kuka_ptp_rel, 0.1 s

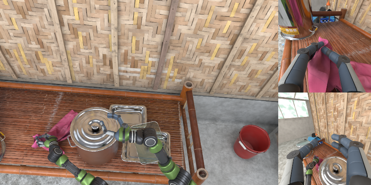R joints -59 109 36 41 -60 66, 450 495 694, 59 81 4, 81 -59 0, 35, tips 0 -27 146, 12 26 147, -12 26 146. L joints 61 69 39 49 -50 55, 575 995 159, 38 85 -36, 91 -42 -2, 0, tips 0 -1 144, 12 -10 150, -12 -18 144. Torso joints 10. Camera -176 384 1783, 60 -3 -80, 4 -100 7

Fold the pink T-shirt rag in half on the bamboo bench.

R: GRIP(34.8)
L: PTP_REL {A1 0.09, A2 2.25, A3 -5.48, A4 2.83, A5 2.33, A6 -4.26}
